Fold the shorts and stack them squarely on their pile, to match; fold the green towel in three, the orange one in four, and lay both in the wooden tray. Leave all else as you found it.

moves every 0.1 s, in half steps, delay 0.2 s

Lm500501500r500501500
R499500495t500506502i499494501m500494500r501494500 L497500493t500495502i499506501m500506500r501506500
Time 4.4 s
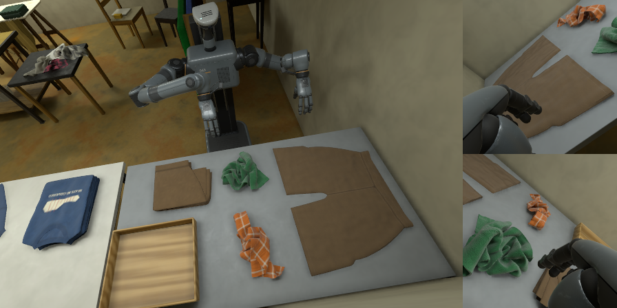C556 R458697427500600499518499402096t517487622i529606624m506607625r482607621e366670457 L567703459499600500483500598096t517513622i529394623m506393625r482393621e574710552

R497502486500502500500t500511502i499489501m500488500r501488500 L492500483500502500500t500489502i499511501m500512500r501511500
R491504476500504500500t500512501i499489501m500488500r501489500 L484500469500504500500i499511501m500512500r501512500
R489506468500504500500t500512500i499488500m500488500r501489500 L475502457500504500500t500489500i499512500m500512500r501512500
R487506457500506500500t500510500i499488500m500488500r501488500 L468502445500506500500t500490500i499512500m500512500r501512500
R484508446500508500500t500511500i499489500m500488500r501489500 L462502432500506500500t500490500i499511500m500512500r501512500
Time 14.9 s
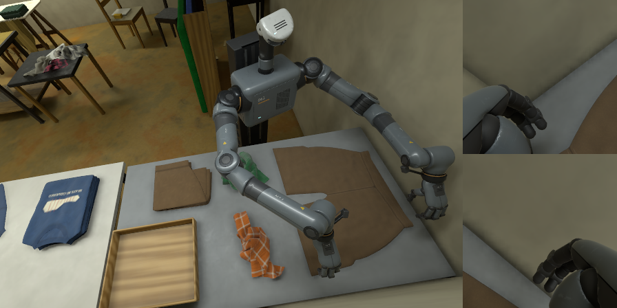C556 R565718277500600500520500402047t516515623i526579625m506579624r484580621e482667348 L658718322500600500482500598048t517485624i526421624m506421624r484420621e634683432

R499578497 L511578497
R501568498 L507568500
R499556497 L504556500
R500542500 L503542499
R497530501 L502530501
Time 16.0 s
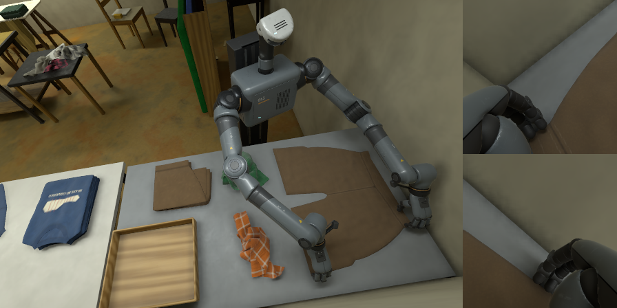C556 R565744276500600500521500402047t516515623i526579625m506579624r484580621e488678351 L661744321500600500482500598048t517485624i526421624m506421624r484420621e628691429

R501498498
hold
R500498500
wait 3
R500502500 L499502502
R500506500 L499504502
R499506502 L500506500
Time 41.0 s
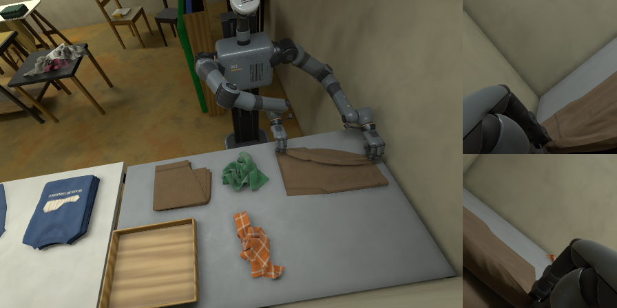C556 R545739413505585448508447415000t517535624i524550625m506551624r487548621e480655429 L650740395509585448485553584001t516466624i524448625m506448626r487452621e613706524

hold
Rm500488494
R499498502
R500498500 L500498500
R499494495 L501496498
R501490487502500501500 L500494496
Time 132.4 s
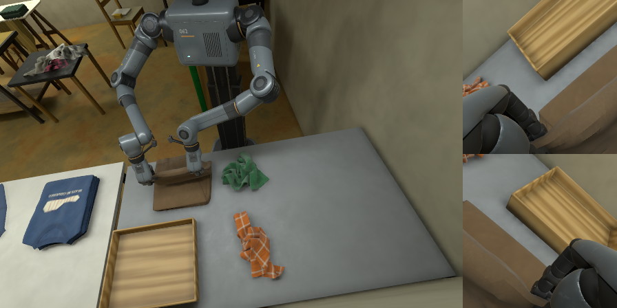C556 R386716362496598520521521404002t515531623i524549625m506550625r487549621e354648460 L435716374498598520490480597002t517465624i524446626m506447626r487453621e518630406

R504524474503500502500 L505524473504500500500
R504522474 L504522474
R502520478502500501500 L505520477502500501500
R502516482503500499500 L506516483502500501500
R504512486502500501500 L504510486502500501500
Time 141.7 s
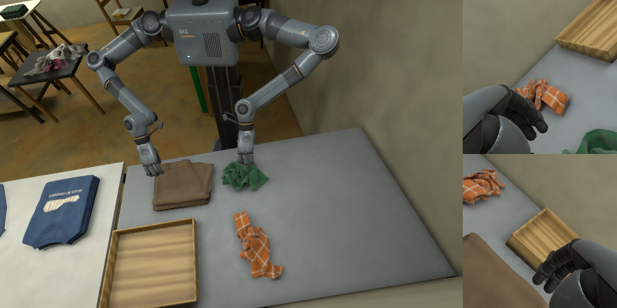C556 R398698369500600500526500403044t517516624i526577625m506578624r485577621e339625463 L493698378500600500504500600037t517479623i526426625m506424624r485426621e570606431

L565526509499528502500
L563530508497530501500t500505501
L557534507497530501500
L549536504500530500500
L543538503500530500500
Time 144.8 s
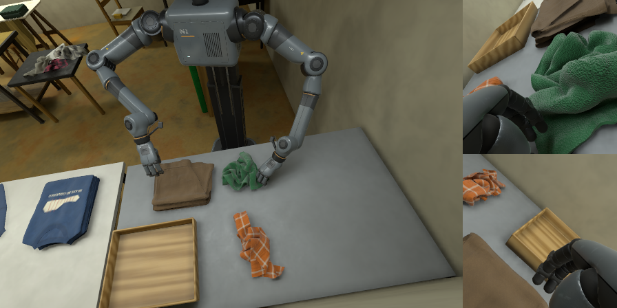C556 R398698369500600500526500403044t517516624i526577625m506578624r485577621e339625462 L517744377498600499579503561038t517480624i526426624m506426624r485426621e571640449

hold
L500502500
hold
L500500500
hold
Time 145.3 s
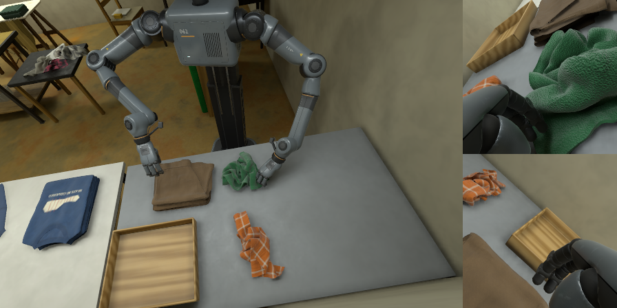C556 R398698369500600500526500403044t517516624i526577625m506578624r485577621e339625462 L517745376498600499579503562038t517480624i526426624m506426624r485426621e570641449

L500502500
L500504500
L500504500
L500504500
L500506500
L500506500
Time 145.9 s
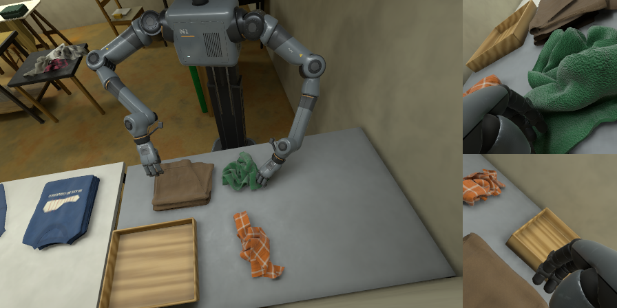C556 R398698369500600500526500403044t517516624i526577625m506578624r485577621e339625462 L517746376498600499579503562038t517480624i526426624m506426624r485426621e570642449

L500504500
L500504500
L500506500m500499500
Li500500501
Lm500499501
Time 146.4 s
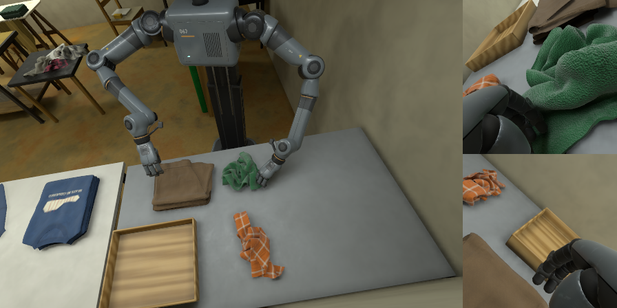C556 R398698369500600500526500403044t517516624i526577625m506578624r485577621e339625462 L516747376498600498579503561037t517480624i526426624m506426624r485426621e569643449

Li500499501
Lm500499501
hold
Li500498500
hold
Lt500497500i500504500m500502500r500503500
L498506499500500500500t500495500i499505500m500505500r500506500
Lt500495500i499506500m500505500
L498506499500500500500t500495500i499506500m500505500r501506500
L498506499t500496500i499506500m500505500r501506500
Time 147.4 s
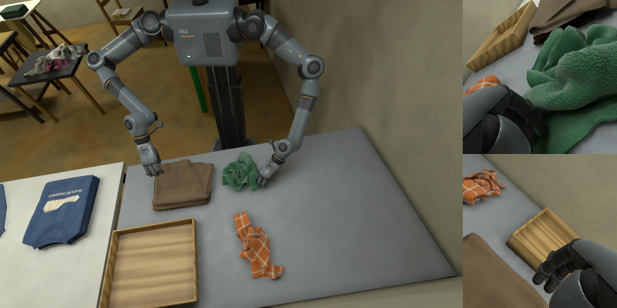C556 R398698369500600500526500403044t517516624i526577625m506578624r485577621e340625462 L516747376497600498579504561033t517478624i526429625m506429625r485429621e569643449

L498506499497500501500t500496500i499506500m500505500r501506500
L498506499t500496500i499507499m500505500r501506500
L498506499500500500500t500495500i499507499m500505500r501506500
L498506499500500500500t500495500i499506500m500505500r501506500
L498506499499500502500t500495500i500505500m500505500r501506499
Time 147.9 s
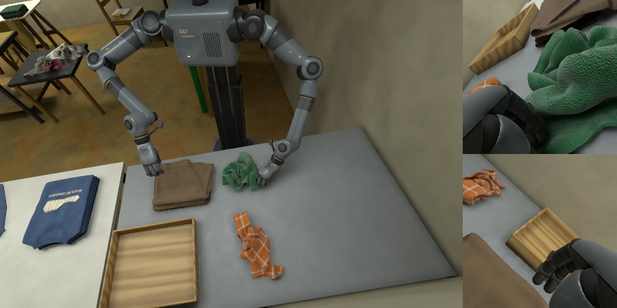C556 R398698369500600500526500403044t517516624i526577625m506578624r485577621e339625462 L515747375495600496579506562018t517472624i525437625m506437624r486438621e568645450

L498506499t500495500i500505500m500505500r501506499
L498506499498500503500t500495500i499506500m500505500r501506500
L497506498t500494500i499506500m500505500
L500506500499500502500t500493499i499506499m500505500r500505500
R501500498 Lt500496499i499506498m500505500
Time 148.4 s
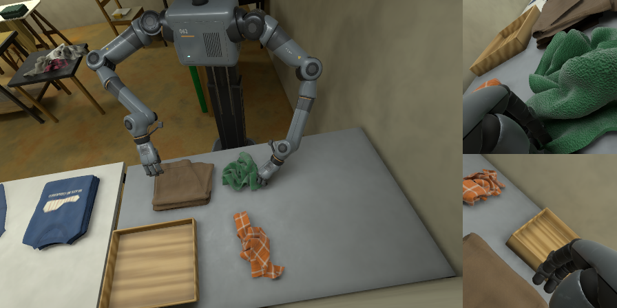C556 R398698369500600500526500403044t517516624i526577625m506578624r485577621e339625462 L514747374493600495578508561004t517466624i524446625m506444624r487448621e568646451

L500506500i500503499m500506500
Lt501488497i499506498m500502499
Lt503474491i499514495m500505497
Lt505462483i498521490m500508494
Lt506459480i498524489m500510494
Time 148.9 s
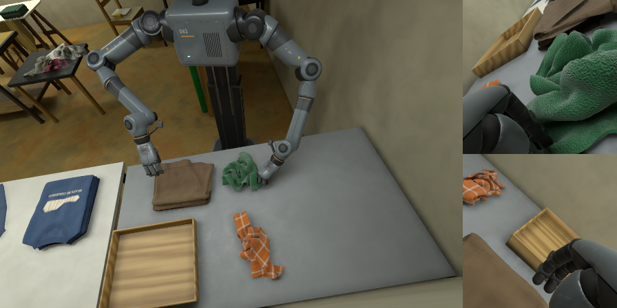C556 R398698369500600500526500403044t517516624i526577625m506578624r485577621e340625462 L514747374492600494578509561001t516467625i524448625m506449625r487453621e567647451

hold
hold
Lm500511494
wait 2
L502498501
L502488501498498499500
L502476501
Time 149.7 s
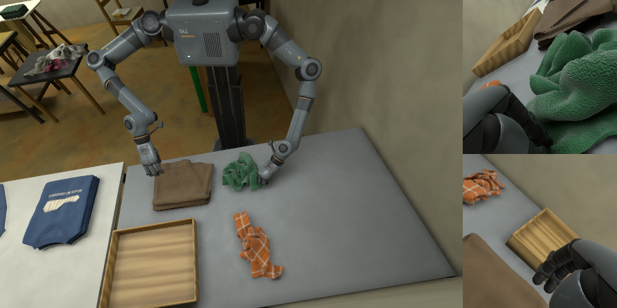C556 R398698369500600500526500403044t517516624i526577625m506578624r485577621e339625462 L514747374492600494578510562000t515463624i524448625m506449625r487453621e567647451

L504464500499498502500
L505452503499498502500
L507446504499494502500
L510444504496488502500
L510444504492482505500
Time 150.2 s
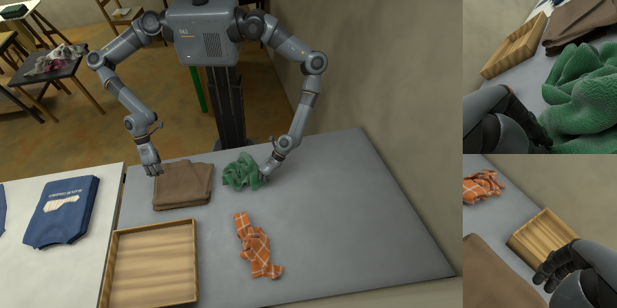C556 R398698369500600500526500403044t517516624i526577625m506578624r485577621e339625462 L515739374492599493577510563000t515463624i524448625m506449625r487453621e572641452

L510446506491480506500
L511446509493478507500
L514446508493476507500
L514448508491478506500
L512456507491482506500
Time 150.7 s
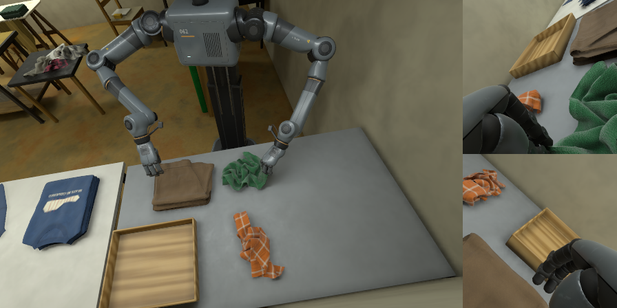C556 R398698369500600500526500403044t517516624i526577625m506578624r485577621e339625462 L518722376489598486563518576000t515463624i524448625m506449625r487453621e579631460

L510462506494484506500
L509472505495488504500
L507482504496492502500
L503492502
L500496500500498500500
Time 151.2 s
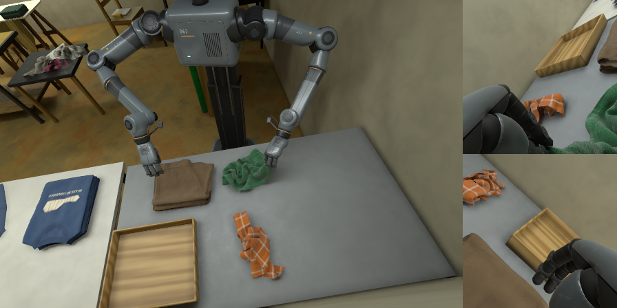C556 R398698369500600500526500403044t517516624i526577625m506578624r485577621e339625462 L521711377487597478550526583000t515463624i524449625m506449625r487453621e582627470

hold
hold
hold
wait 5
L499500497
L499500495 B498500500
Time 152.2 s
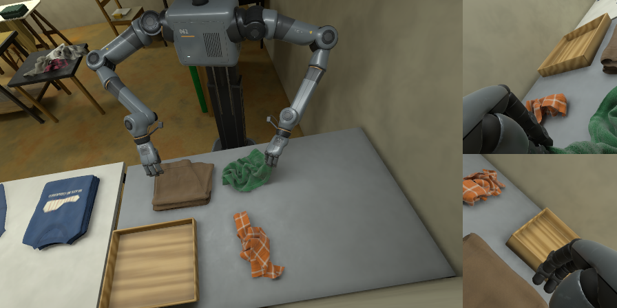C556 R398698369500600500526500403044t517516624i526577625m506578624r485577621e339625462 L521711377487597477548526584000t515463624i524449625m506449625r487453621e582626471

L500500493 B496500500
L499500490 B494500500
L497498489 B493500500
L497498486 B492500500
L498498480 B490500500
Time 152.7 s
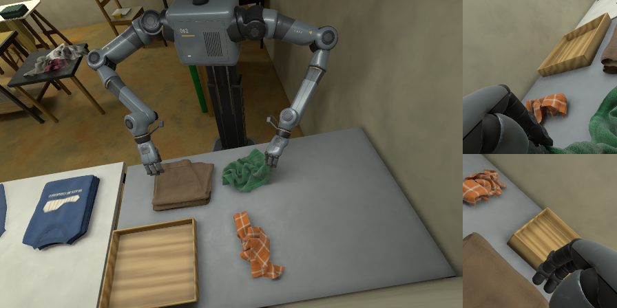C556 R398698371500600500526500403044t517516624i526577625m506578624r485577621e340625464 L521711377487597477548526584000t515463624i524449625m506449625r487453621e582627471

L497500477 B489500500
L497498477 B488500500
L496498476 B487500500
L495500474 B486500500
L496498472 B485500500
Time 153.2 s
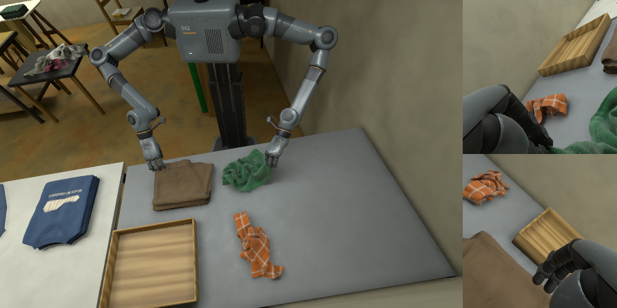C556 R399698376500600500526500403044t517516624i526577625m506578624r485577621e341625469 L521711377487597478549526584000t515463624i524449625m506449625r487453621e582627471

L497498470499498502500 B485500500
L495498469 B484500500
L494500468 B484500500
L494500468 B484500500
L494498468 B484500500
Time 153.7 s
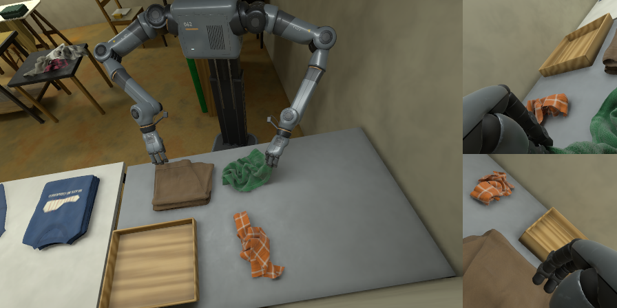C556 R401698384500600500526500403044t517516624i526577625m506578624r485577621e342625477 L521711377487596477548526584000t515463624i524449625m506449625r487453621e582628473

L494498468 B483500500
L495498469 B483500500
L497498470 B484500500
L494498471 B485500500
L494500471 B486500500
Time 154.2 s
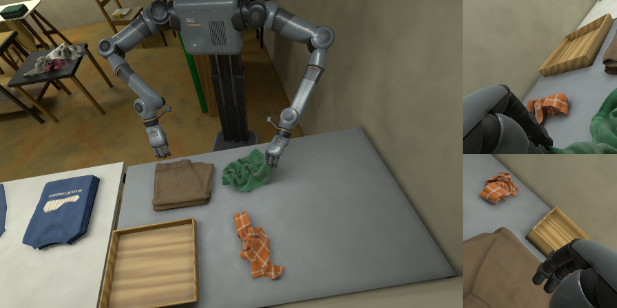C556 R402698394500600500526500403044t517516624i526577625m506578624r485577621e344625486 L521711377487596477548526584000t515463624i524449625m506449625r487453621e581628474

L496500472 B486500500
L496500476 B487500500
L496500479 B489500500
L497498482 B490500500
L497498482 B491500500
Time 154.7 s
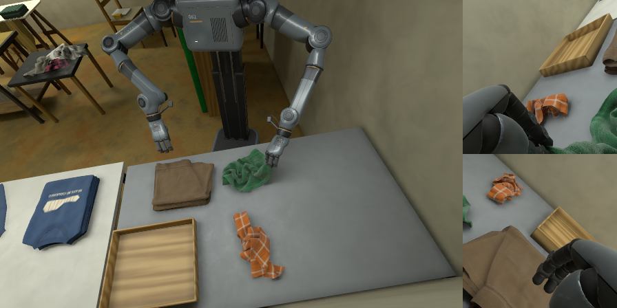C556 R404698401500600500526500403044t517516624i526577625m506578624r485577621e345625494 L521711377487597477548526584000t515463624i524449625m506449625r487453621e579629475

L498500485 B492500500
L498500487 B494500500
L498500492 B495500500
L498500492 B496500500
hold
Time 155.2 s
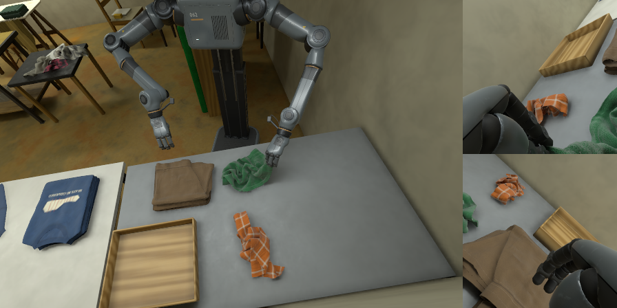C556 R404698405500600500526500403044t517516624i526577625m506578624r485577621e346625499 L521711377487597477548526584000t515463624i524449625m506449625r487453621e577629476

L499500497 B500500501
R501500498 L495500497 B500500503
R505500496500498500500 L492500498 B500500505
R509500496 L492498498500502500500 B500500508
R511500497500498500500 L492498498 B500500510
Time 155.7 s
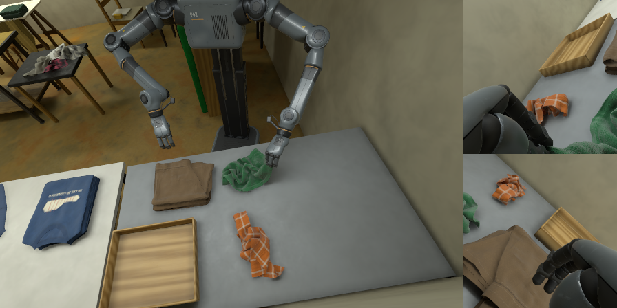C556 R405698406500600500526500404044t517516624i526577625m506578624r485577621e346625499 L521711377487597477548526584000t515463624i524449625m506449625r487453621e577629476

R512500496 L488500497500502500500 B500500512
R509500496500498500500 L481500493500504500500 B500500514
R509500496 L474500489500504500500 B500500516
R509500496500498500500 L470500488500506500500 B500500518
R507498497 L467500489500506500500 B500500519
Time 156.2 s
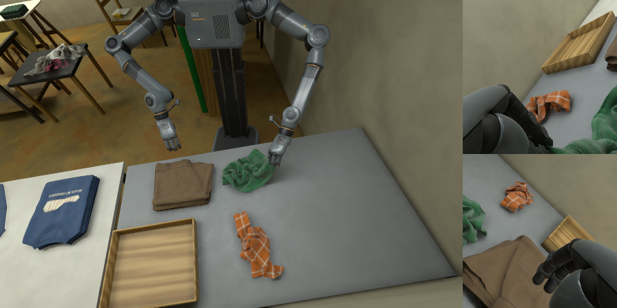C556 R413698403500600500532500405044t517516624i526577625m506578624r485577621e349626493 L524711378488597477547526584000t515463624i524449625m506449625r487453621e578629478

R505500499500498500500 L462500489500506500500 B500500520
R505500499 L457500486500506500500 B500500521
R505500499 L456498485500508500500 B500500522
R504500498 L454498484500508500500 B500500523
R503500499 L452500482500508500500 B500500523
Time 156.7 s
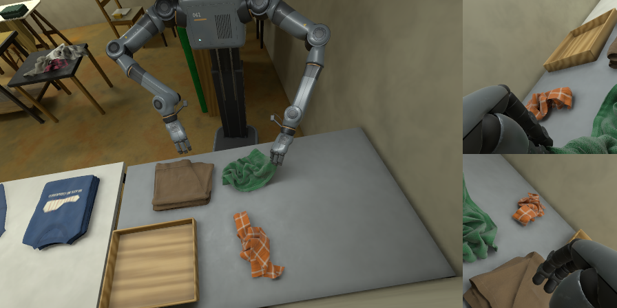C556 R427698398500600500541500409044t517516624i526577625m506578624r485577621e354626483 L527711379488597477545526585000t515463624i524449625m506449625r487453621e579629480

R503498499500498500500 L449500483499508502500 B500500524
L448498482499510502500 B500500523
R502500501 L449498483500510500500 B500500523
R499500502 L448498482500508500500 B500500522
L448500482500508500500 B500500522
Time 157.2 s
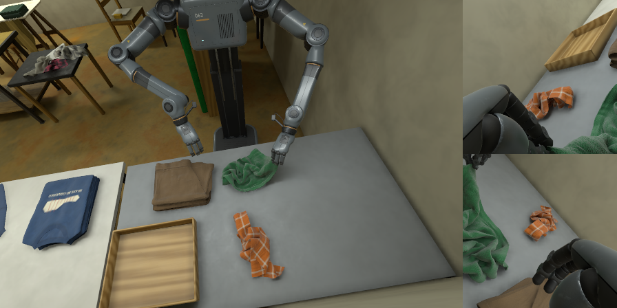C556 R440698395500600500550500413044t517516624i526577625m506578624r485577621e360626473 L527711379488596477545526585000t515463624i524449625m506448625r487453621e578630482

R497500501 L450500481500508500500 B500500520
R496500502500502500500 L452500482500508500500 B500500519
R495500501 L454500484500508500500 B500500518
R493500500 L457498486500508500500 B500500516
R491500499500502500500 L461498488500508500500 B500500514
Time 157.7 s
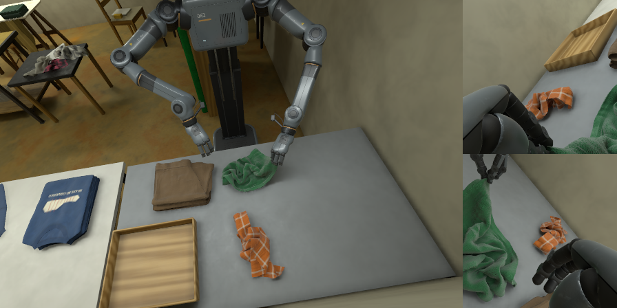C556 R451698393500600500556500417044t517516624i526577625m506578624r485577621e366626465 L527711379488597477545526585000t515463624i524449625m506448625r487453621e576630482

R490500501 L463498487500506500500 B500500512
R490500501500502500500 L467500489500506500500 B500500510
R492498502 L473500491 B500500508
R489498503500502500500 L477500491498504499500 B500500505
R489500503 L483498494 B500500503
